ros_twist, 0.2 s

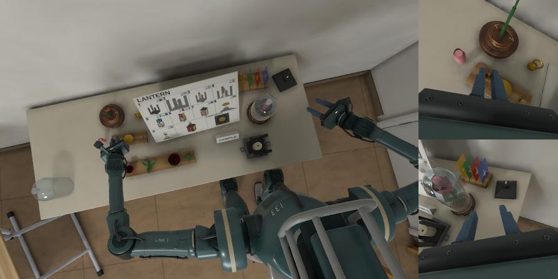R 453 -239 945, 63 43 -65, 56 -83 0, 44. L 468 642 829, 64 21 -74, 33 -94 2, 12. Base. Camera 278 237 1922, 11 -2 -99, -17 -99 0

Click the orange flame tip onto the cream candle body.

right_twist: {linear: {x: 0.000, y: 0.000, z: 0.000}, angular: {x: 0.00, y: 0.00, z: 0.00}}
right_gripper: {position: 0.044}
left_twist: {linear: {x: -0.044, y: -0.192, z: 0.069}, angular: {x: 0.00, y: 0.00, z: -0.60}}
left_gripper: {position: 0.000}
cmd_vel: {linear: {x: 0.000, y: 0.000}, angular: {z: 0.00}}
